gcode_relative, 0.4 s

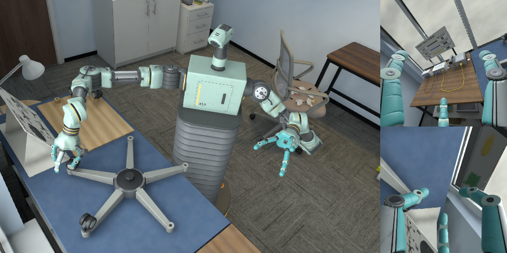R 527 -569 193, 30 -22 -93, 45 -83 34, 67, tips 0 -41 147, 36 21 146, -36 21 146. L 476 248 367, 88 -47 -8, -47 -88 -4, 142, tips 0 82 147, 71 -41 147, -71 -41 147. Base. Camera 1297 -103 1172, -75 1 -66, -9 99 12

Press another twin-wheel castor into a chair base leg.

T1 G91 G1 X0.4 Y-0.2 Z-0.3 A0.0 B0.0 C0.0 S67.5
T2 G91 G1 X0.1 Y-0.2 Z0.0
M100 (base) -3.1 43.6 -11.6
